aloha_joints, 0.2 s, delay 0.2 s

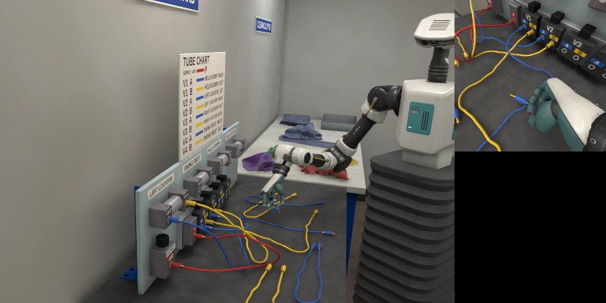R joints 0 30 110 35 -77 54, 440 -308 901, -1 54 -84, 82 -48 -31, 0, tips 17 43 106, 19 58 108, 7 45 63, -10 43 56, -22 42 51. Torso joints 425. Base. Camera 1483 667 1510, -61 -75 -26, -78 62 3
[-0.001, 0.528, 1.922, 0.604, -1.336, 0.939, 0.00, 0.017, 0.043, 0.106, 0.019, 0.058, 0.108, 0.007, 0.045, 0.063, -0.010, 0.043, 0.056, -0.022, 0.042, 0.051, 0.425, 0.000, 0.000, 0.000]

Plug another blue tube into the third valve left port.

[0.074, 0.408, 1.855, 0.332, -1.388, 1.293, 0.00, 0.022, 0.066, 0.088, 0.023, 0.035, 0.091, 0.007, 0.045, 0.063, -0.011, 0.042, 0.056, -0.021, 0.042, 0.051, 0.425, 0.000, 0.000, 0.000]
